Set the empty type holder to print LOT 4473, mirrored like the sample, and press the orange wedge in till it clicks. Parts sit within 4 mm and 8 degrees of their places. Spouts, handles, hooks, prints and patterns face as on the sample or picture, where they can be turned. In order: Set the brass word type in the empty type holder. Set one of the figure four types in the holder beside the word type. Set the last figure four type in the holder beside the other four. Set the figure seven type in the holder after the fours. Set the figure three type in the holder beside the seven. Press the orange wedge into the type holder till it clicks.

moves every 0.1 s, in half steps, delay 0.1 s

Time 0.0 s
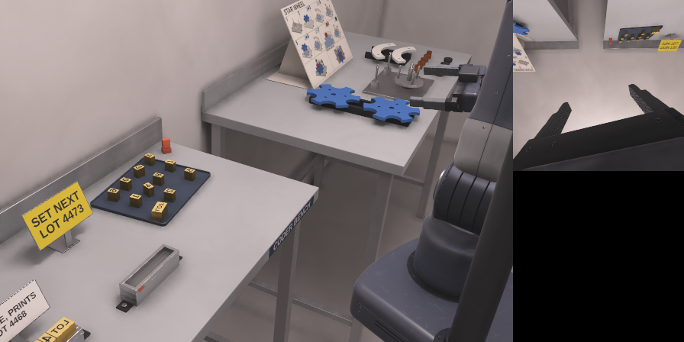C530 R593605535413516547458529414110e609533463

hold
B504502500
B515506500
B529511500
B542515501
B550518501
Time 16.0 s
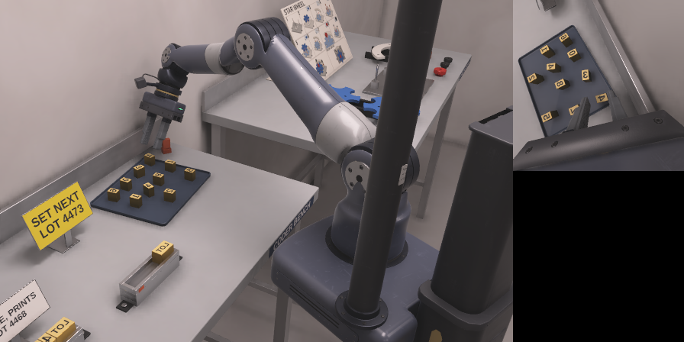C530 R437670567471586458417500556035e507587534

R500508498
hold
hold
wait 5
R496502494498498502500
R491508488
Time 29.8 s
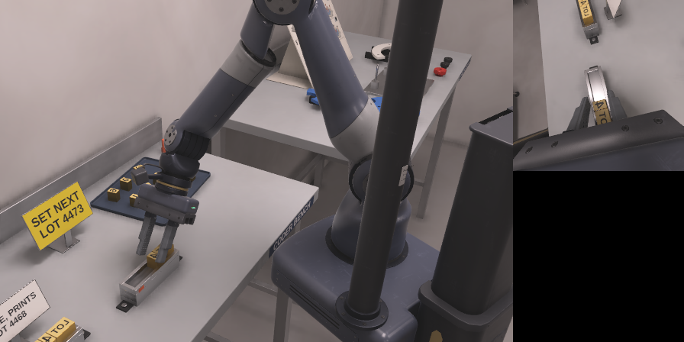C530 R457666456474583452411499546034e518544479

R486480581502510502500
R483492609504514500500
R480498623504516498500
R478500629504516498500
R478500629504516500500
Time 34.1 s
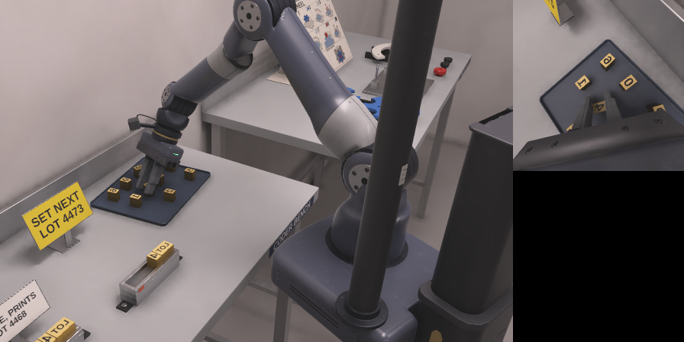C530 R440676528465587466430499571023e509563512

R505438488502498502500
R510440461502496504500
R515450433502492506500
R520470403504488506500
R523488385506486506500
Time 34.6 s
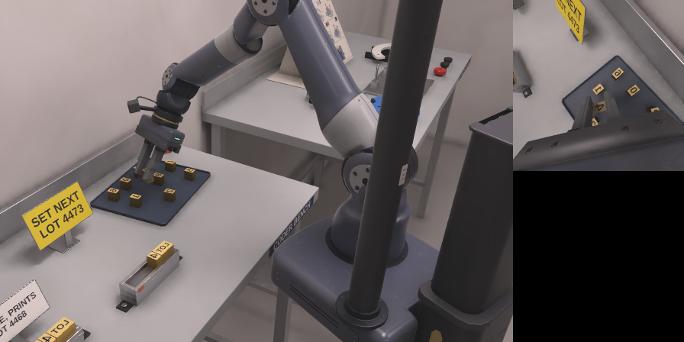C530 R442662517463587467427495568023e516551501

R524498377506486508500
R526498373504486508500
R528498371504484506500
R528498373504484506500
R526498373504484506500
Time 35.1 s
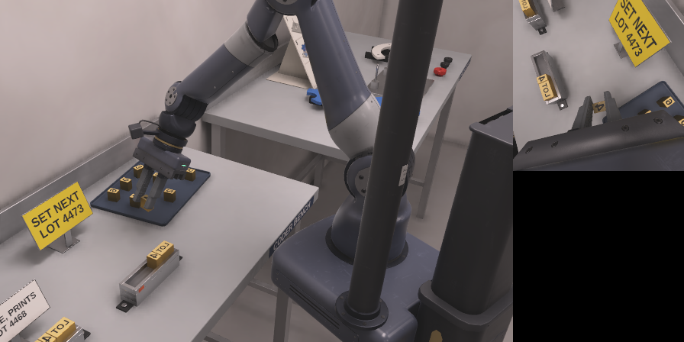C530 R448662483463587467419487557023e521543484

R524498377502486506500
R523498387502486506500
R520498403502488504500
R515500433500490502500
R510502463
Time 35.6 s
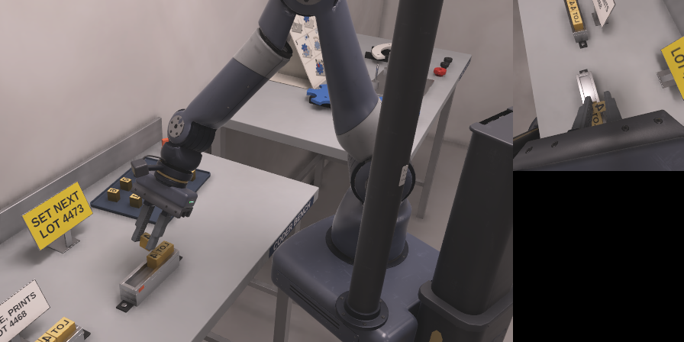C530 R454662453463586465413482546023e523541472

R505508488
R502516498500500502500
R500518502
R502516502
R502508502
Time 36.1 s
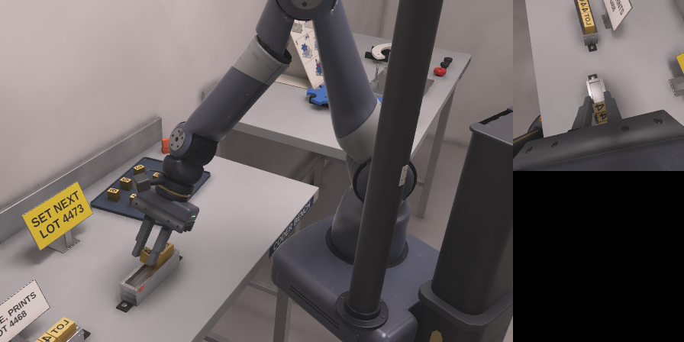C530 R455665450463586464413481545023e520543471

R502504502
hold
hold
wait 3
R500498502
hold
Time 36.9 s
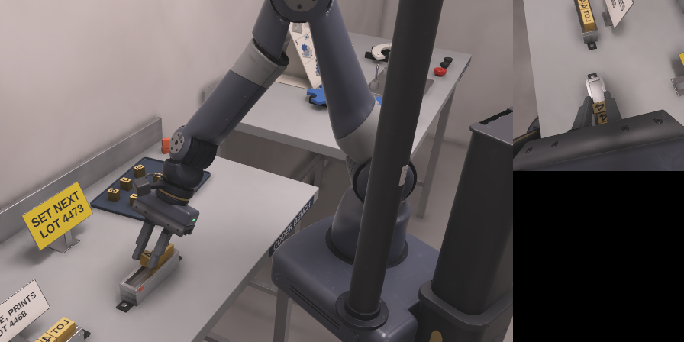C530 R455667450463586464413481545023e519543471

hold
hold
R502500502498500500500
R504504504496500502500
R504506506494498502500
R502506504
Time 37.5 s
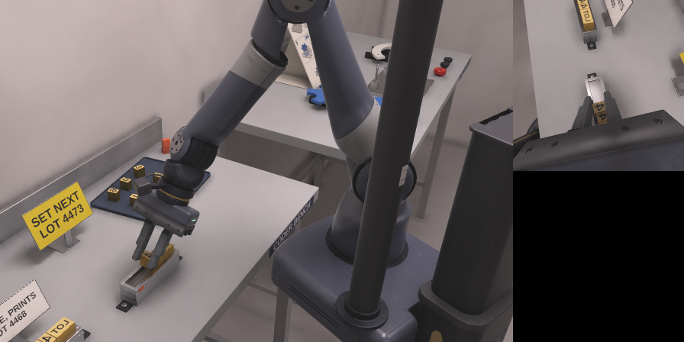C530 R455668450463585462413481545023e518544472

R502504502
R504504500
R506502500
R504502500498500498500
R502504500496500492500
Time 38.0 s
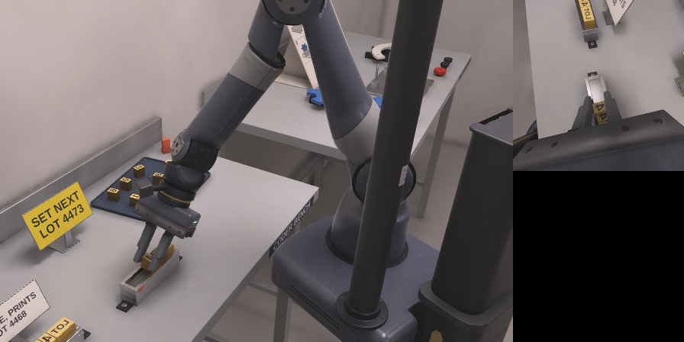C530 R455669450463584461412482545023e517544473

R500506502493502486500
R500504504491500484500
R500504506491500484500
R500504506493500488500
R500502504496500492500
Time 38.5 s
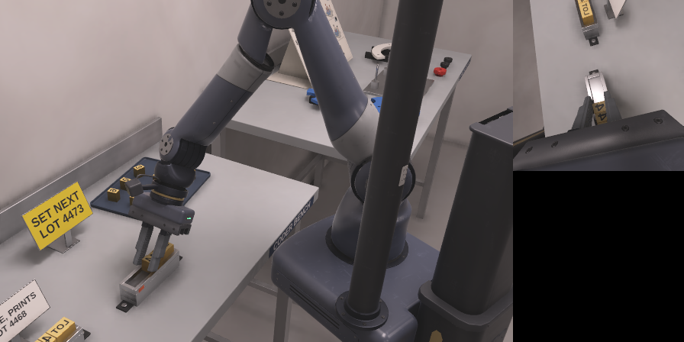C530 R455671451475586455411498546023e513547475

hold
R502500504
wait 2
R504498506
R504498508
R506498510
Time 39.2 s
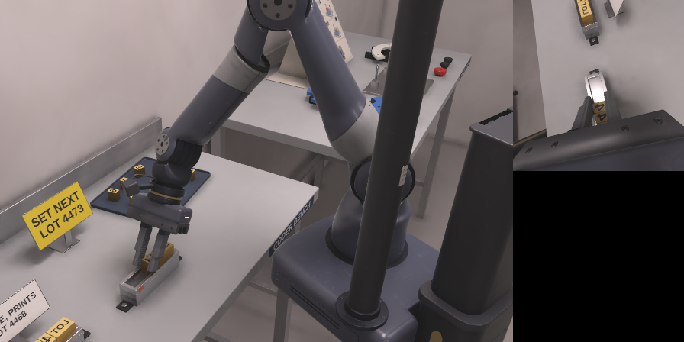C530 R455671451476585454411499546023e512547475

R502498502
hold
hold
hold
hold
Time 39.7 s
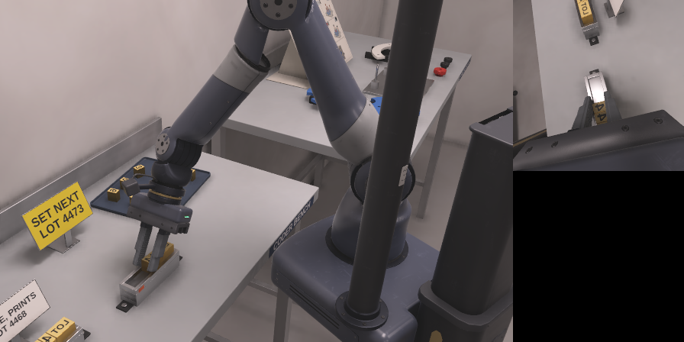C530 R455671451476586454411499546023e512547475

hold
R502500502500500502510
R502500502500500502506
hold
hold
R500492500502500500505
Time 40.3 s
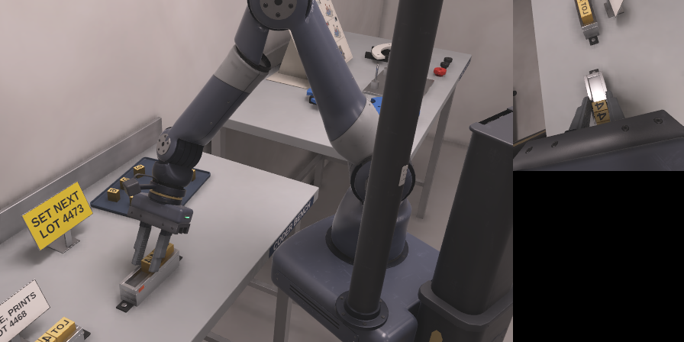C530 R455671451475585454411499546029e512547475

R502482500
R502470506502500502500
R501460516502502506500
R500464538511504512500
R501476566521506519500
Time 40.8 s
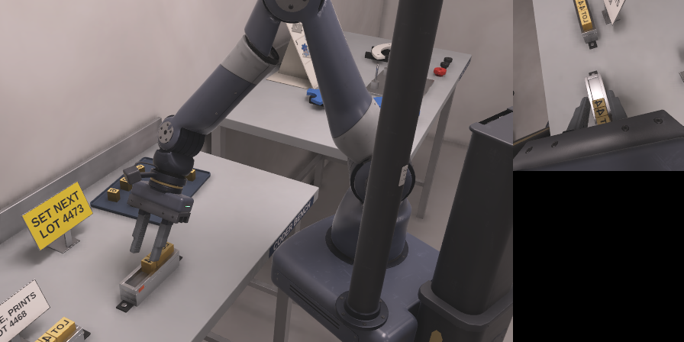C530 R455663455471586459412493547034e520543475

R498490592533508521500
R499496608543510514500
R497498614546510506500
R497498614544508496500
R495500614542506490500
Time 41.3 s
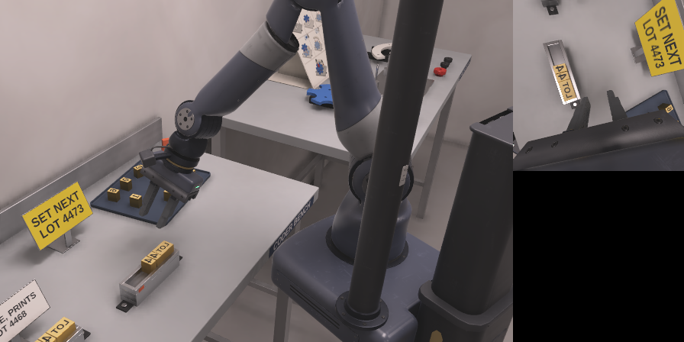C530 R454662483461592493417468545034e526540478

R497500616537506484500
R497500620533506482500
R496500624533506482500
R498500624533506480500
R498498624533506478500
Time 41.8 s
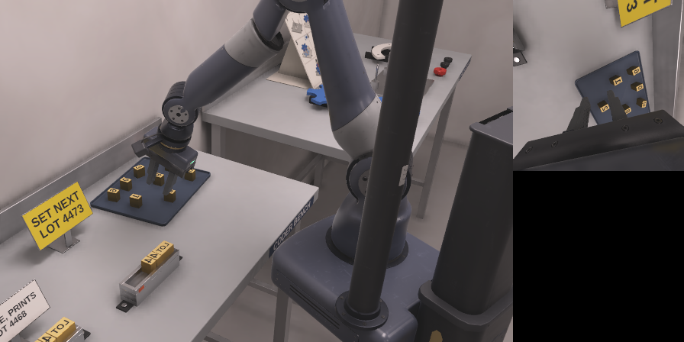C530 R453662515476594524414468539034e521543485

R498498624531506475500
R498498624531506469500
R498502622524508465500
R497508620516510461500
R499518606506508464500
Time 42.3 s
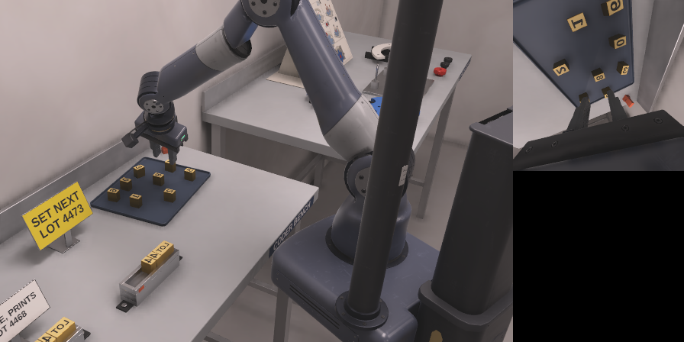C530 R451663548505589545409486539034e508555496

R500532580501506472500
R502538552499504482500
R503534526500502492500
R504524510
R504510502500500500500
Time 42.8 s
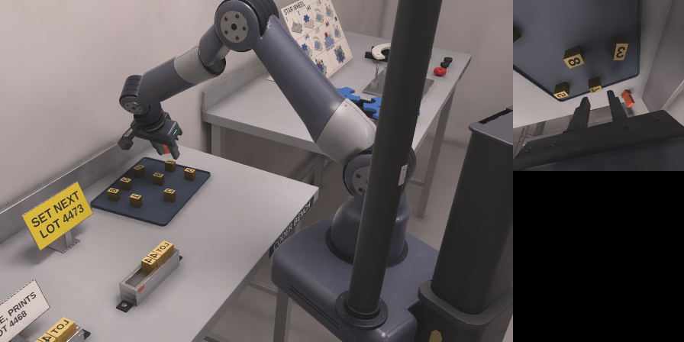C530 R451671561520587544409500542034e499567504

hold
R502500500
hold
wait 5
R502496498
hold
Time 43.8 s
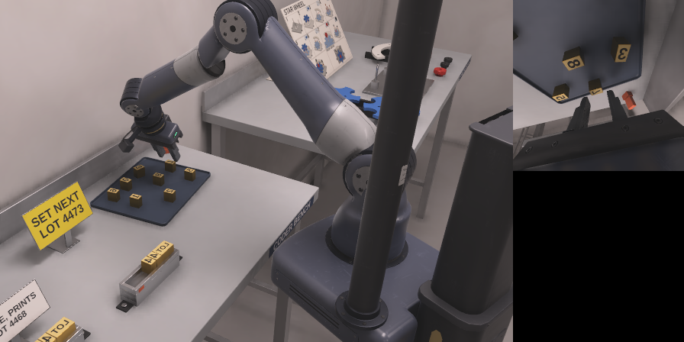C530 R451672561520588544409500542034e499567505

hold
hold
R506508502
R508516504
R508522506
R506522506
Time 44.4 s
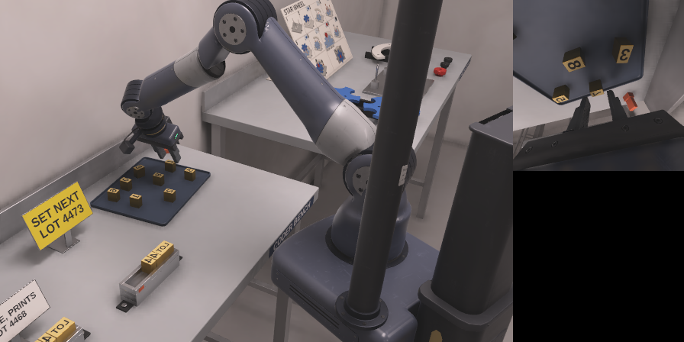C530 R452674561520588544409500542034e498569505

R504518506
R504512504
R504504502
hold
R502498500500500500479
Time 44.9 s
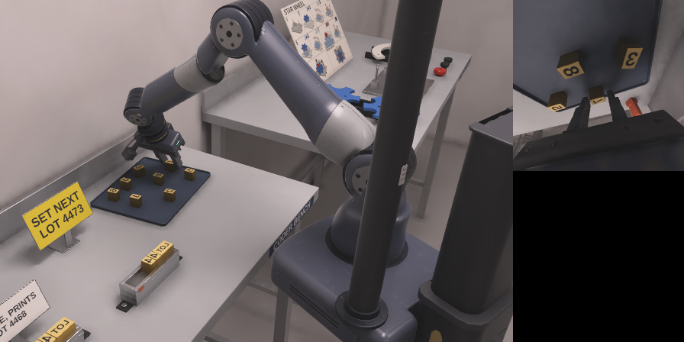C530 R452678562520588544409500542034e497571506

hold
hold
hold
hold
hold
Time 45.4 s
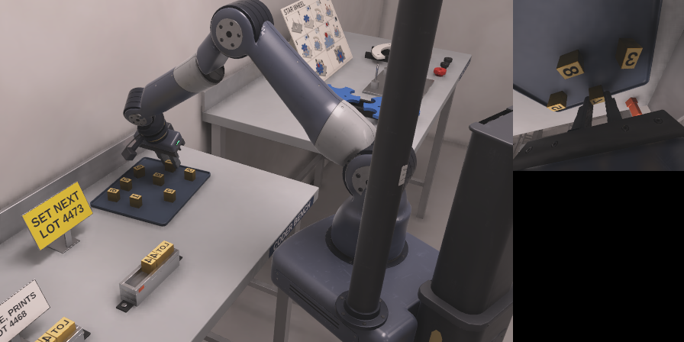C530 R452678562520588544409500542023e497571506

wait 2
R504484500
R504468500
R502448496502502502500
R501438488504506508500
R503440468507520522500
R503452444510536538500
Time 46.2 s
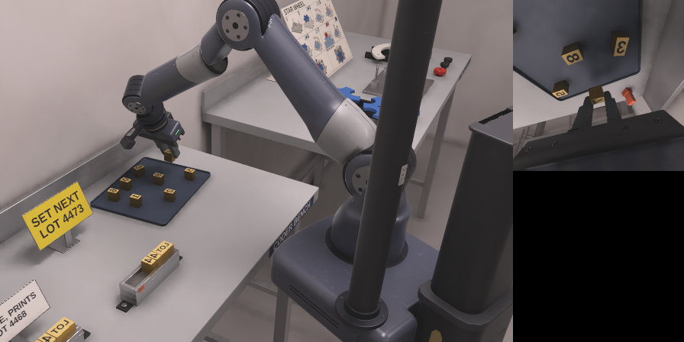C530 R452667560518587545411495545023e503562502

R502470416506552554500
R503488398501562564500
R503496388489570569500
R503498384479574567500
R503500386469578561500
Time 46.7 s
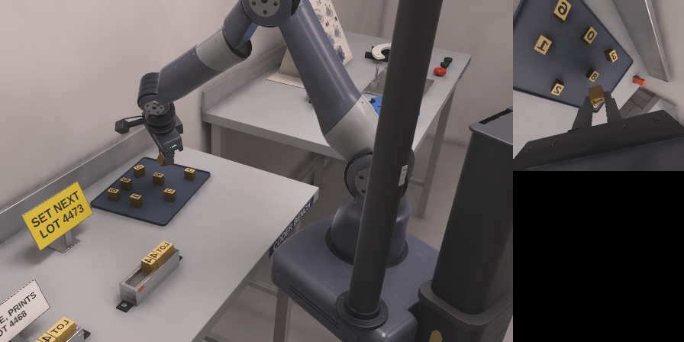C530 R453662535493591541461459583023e515548489

R503500384462580556500
R501498382458582548500
R501498380454584544500
R501500384452582538500
R503500384450580536500
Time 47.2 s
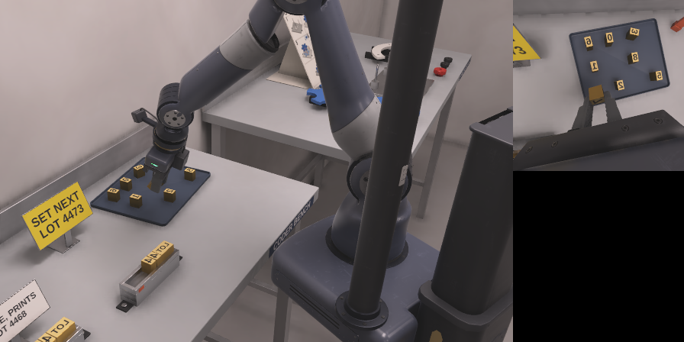C530 R453662503473594521545493589023e523541479

R501500388445578531500
R501498392441574527500
R500498404443566519500
R500498414444556511500
R500500414440554503500
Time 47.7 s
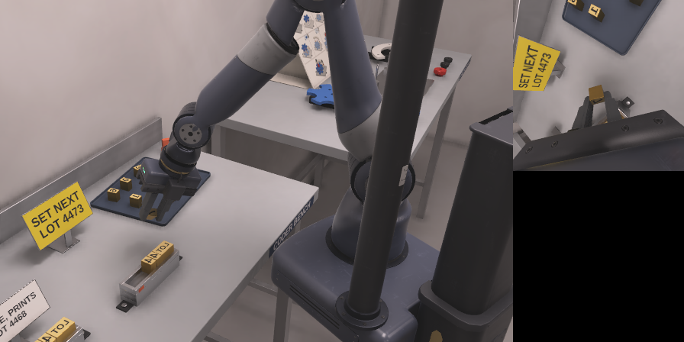C530 R453662474458591497585541532023e527539473

R500500408434558495500
R498498404431558485500
R498496410439552477500
R497496430453540474500
R498500458471524481500
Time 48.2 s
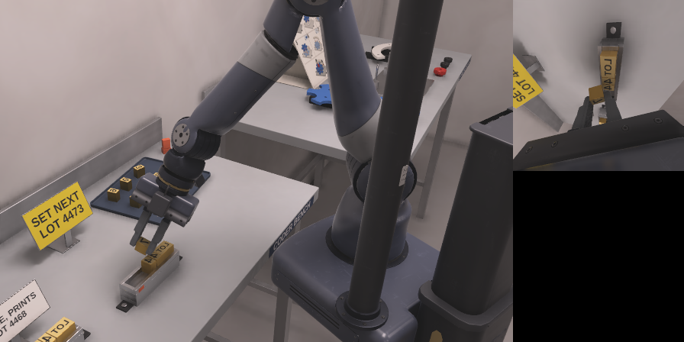C530 R453662450460586469589529465023e523541470

R499504480486512491500
R502512492494504496500
R500516498
R500516502
R502512502
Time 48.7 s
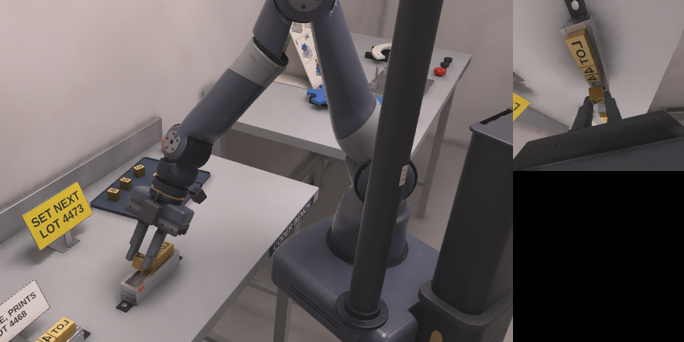C530 R453665446463585463587518455023e519543470

R502506502
hold
hold
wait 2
R502500502
R504504504
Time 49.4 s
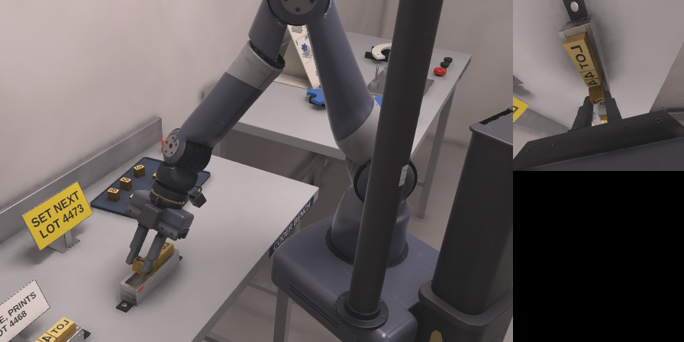C530 R453666446463585463587518455023e518544470

R504508506498500502500
R504508508
R506508508
R504506504
R502504502
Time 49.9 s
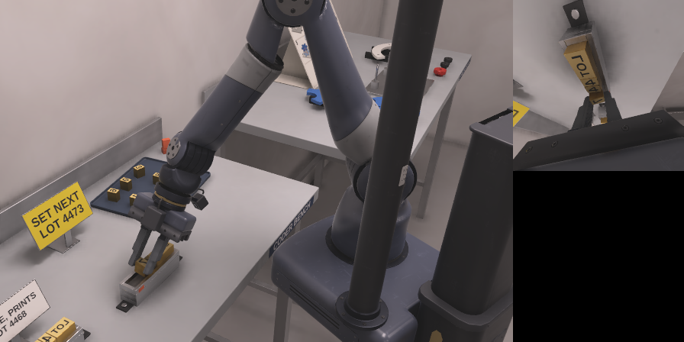C530 R454669448463585463587519455023e516545471

R504502500
R506502500
R504502500498500496500
R502504500496500490500
R500506502491500486500
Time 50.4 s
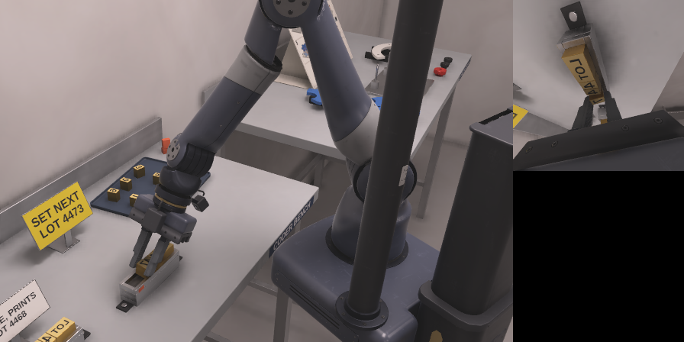C530 R454670448465585461588515455023e515545471

R500506502491500482500
R500506504491500484500
R502504506493500488500
hold
hold
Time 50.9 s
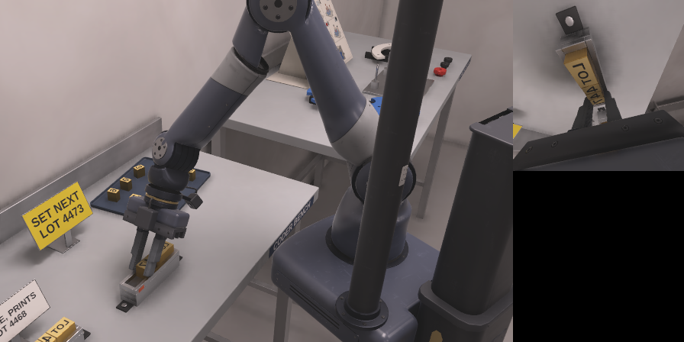C530 R454671449476586455589501454023e512548473

hold
R502498500500500500500
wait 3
R502498502500500500510
R502498502500500500506
hold
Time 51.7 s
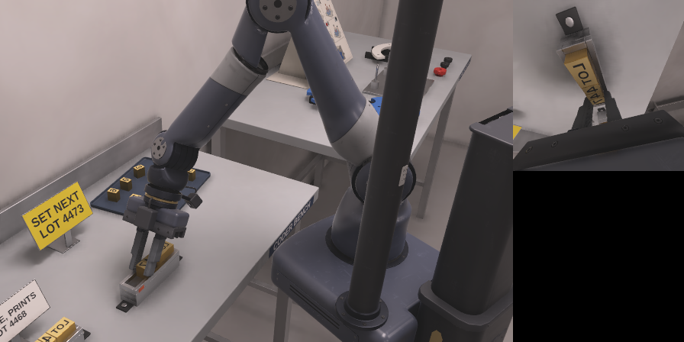C530 R454671449476586456589501454029e512548473

hold
R502498500500500500505
R502488500
R500476502500500502500
R500464508502498504500
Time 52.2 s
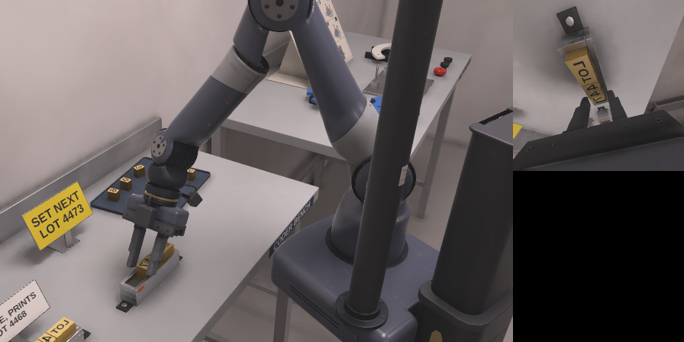C530 R453669449476586456589502454034e514546473

R499460522506494510500
R492468552513486521500
R488482583523480531500
R481492609534474537500
R480498623542470536500
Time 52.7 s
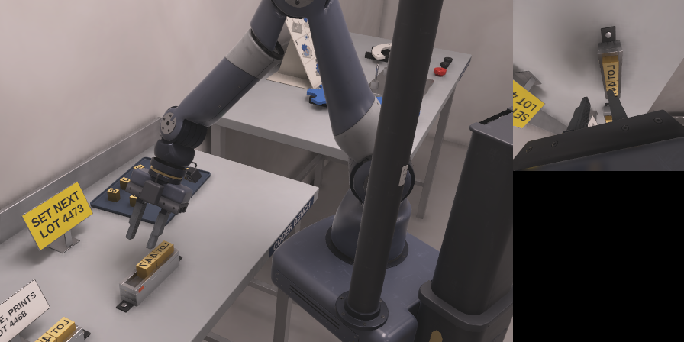C530 R451662465463586466591528470034e521542478

R478500629549468532500
R478498629553468528500
R478498629557468519500
R478500627557470511500
R478500627558468505500
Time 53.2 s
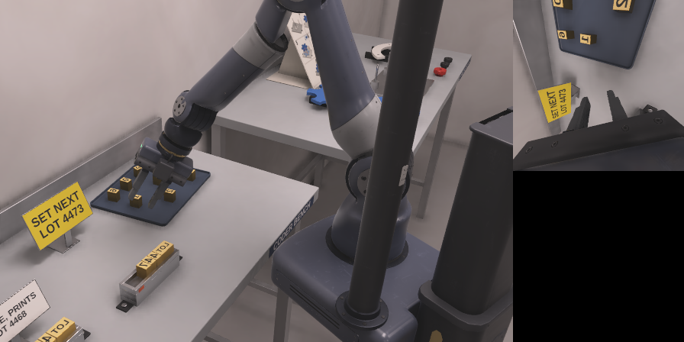C530 R444662500450586495585550518034e522543486

R478500629558468499500
R478498627556468491500
R478500627553468486500
R478506627551470480500
R479514617545472476500
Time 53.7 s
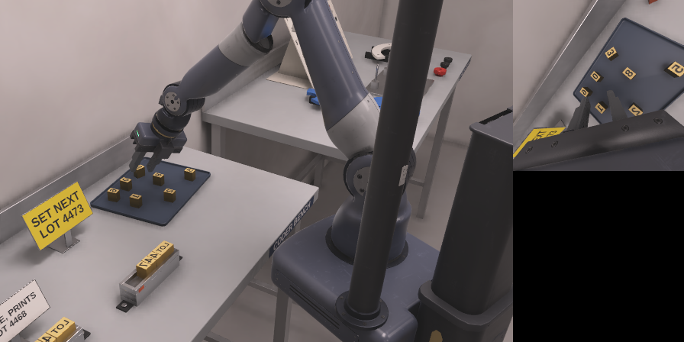C530 R438663534455586524575522562034e515549495

R482526593535478478500
R487536567523486485500
R492534536512494493500
R497526512504498498500
R500514502
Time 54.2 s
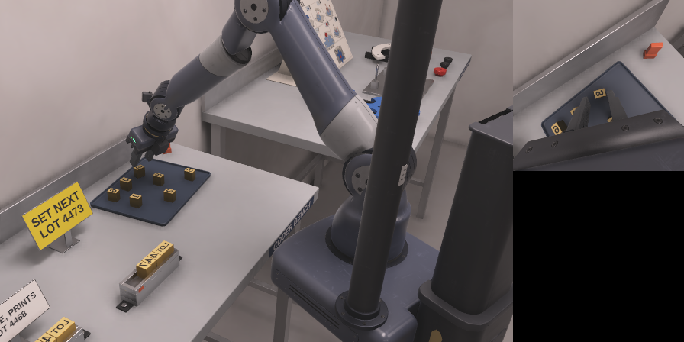C530 R434671550462586534568501573034e507558502

R500506500
hold
hold
hold
R502504502502500500500
R502510504502498498500
